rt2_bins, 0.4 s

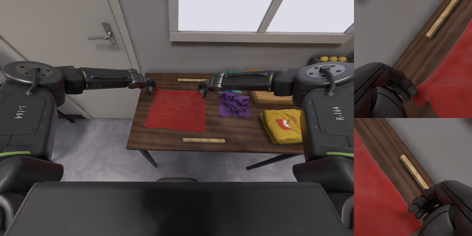R 632 -149 835, 5 1 -100, 96 29 5, 46, tips 13 10 104, 18 69 106, 3 69 106, -11 69 102, -23 71 92. L 649 155 836, 5 -1 -100, -94 33 -5, 46, tips 12 -10 105, 18 -68 105, 4 -69 105, -11 -69 102, -23 -71 92. Base. Head 0 58. Camera 124 0 1367, 53 0 -85, 0 -100 0

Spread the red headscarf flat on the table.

0 81 134 129 127 129 157 108 128 128 128 128 128 128 128 128 128 128 128 128 128 128 128 87 131 129 129 131 92 111 128 128 128 128 128 128 128 128 128 128 128 128 128 128 128 128 128 128 128 128
